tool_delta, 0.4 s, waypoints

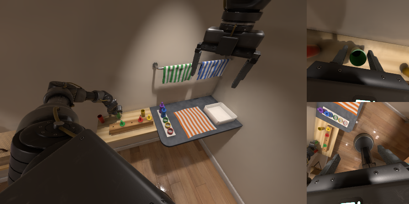R 183 161 281, 0 100 0, 82 0 -57, 110. L -327 722 609, -8 93 37, 98 0 21, 58. Base. Head 35 44. Camera 779, 0 69 72, 100 0 0

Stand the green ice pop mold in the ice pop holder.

L499500500500500500492
